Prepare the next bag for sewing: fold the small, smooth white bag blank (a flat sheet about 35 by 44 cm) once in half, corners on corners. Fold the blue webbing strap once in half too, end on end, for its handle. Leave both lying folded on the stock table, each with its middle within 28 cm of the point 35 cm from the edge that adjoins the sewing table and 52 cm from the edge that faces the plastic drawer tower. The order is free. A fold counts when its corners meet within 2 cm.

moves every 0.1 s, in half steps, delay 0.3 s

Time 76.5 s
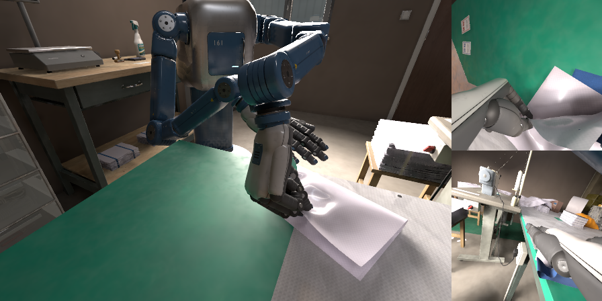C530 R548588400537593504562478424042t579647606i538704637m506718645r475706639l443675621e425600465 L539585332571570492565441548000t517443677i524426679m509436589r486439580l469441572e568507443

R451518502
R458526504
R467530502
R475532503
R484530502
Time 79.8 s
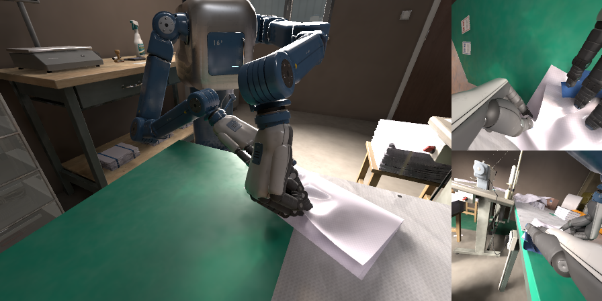C530 R526597397538592503560477424042t579647606i538704637m506718645r475701643l443674621e403600474 L539584332571570492565441548000t517443677i524426679m509436589r486439580l469441572e569507444

R492502507r500502498
Rr500502498
hold
hold
hold
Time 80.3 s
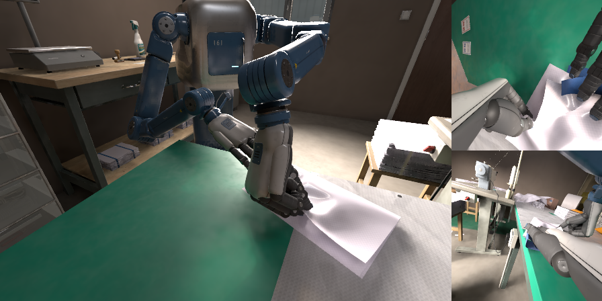C530 R522598399538593503561478424042t579647606i538704637m506718645r475704640l443674621e399600476 L539584332571570492565440548000t517443677i524426679m509436589r486439580l469441572e569507444

R501488502 L501488504
R503478501 L502480506
R503468501 L507468506
R504466499 L509462507
R506466493 L510456509
R507472491 L510460509
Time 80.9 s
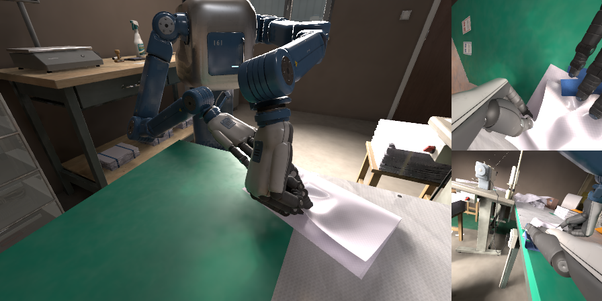C530 R522596399538593503561478424042t579647606i538704637m506718645r475706639l443674621e400600475 L539583332571570492565441548000t517443677i524426679m509436589r486439580l469441572e569506444

R507480491 L509470507
R508488493 L507478506
hold
hold
hold
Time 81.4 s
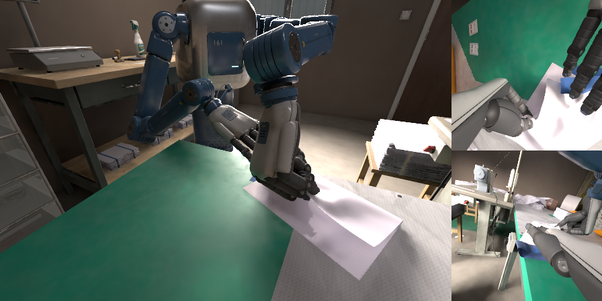C530 R523589398538593503561478424042t579647606i538704637m506718645r475706639l443674621e402598470 L542574333571570491565441548000t517443677i524426679m509436589r486439580l469441572e574502444

hold
hold
hold
R496494512 L501496504497502499500
R489492526e493506516 L500498506495504498500
R479492545 L500498506491506495500
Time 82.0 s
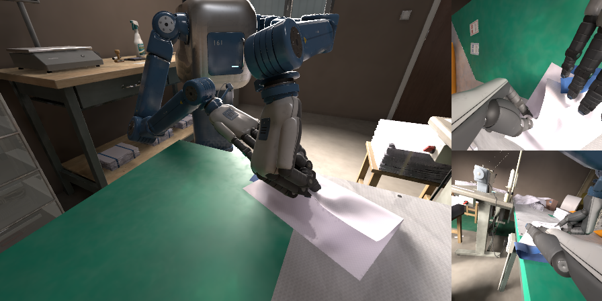C530 R524589397538593503561478424042t579647606i538704637m506718645r475706639l443674621e403598469 L542573333571570492565440548000t517443677i524426679m509436589r486439580l469441572e574501444

R474496560 L501498508487510494500e525498503
R470500570 L501498508484512491500e530496505
R467504575 L501500508483512490500e529494508
R468510573 L500502506483514490500e526500507
R472514565 L500500506483514490500
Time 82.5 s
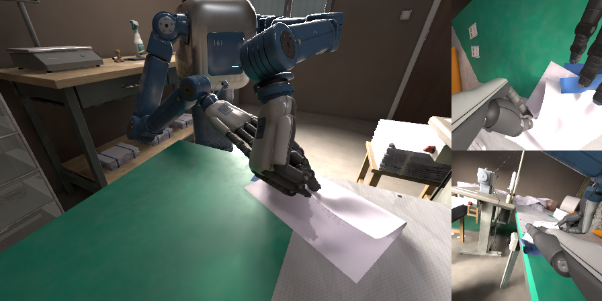C530 R519588406538592503560477423042t579647606i538704637m506718645r475706639l443674621e399600475 L542573334573567483565442548000t517443677i524426679m509436589r486439580l469441572e579500445

R479516549e469500542 L501502508486512493500
R485510534 L500498506490508495500
R492506518 L501498504495504498500
hold
hold
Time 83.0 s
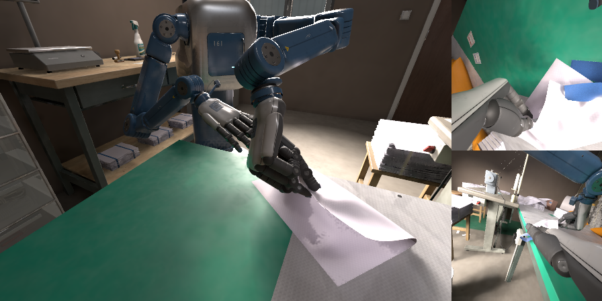C530 R512591422538592503560477424042t579647606i538704637m506718645r475706639l443674621e389602489 L542573334575556466566443549000t517443677i524426679m509436589r486439580l469441572e587499447

hold
hold
hold
hold
L503494501502498493500
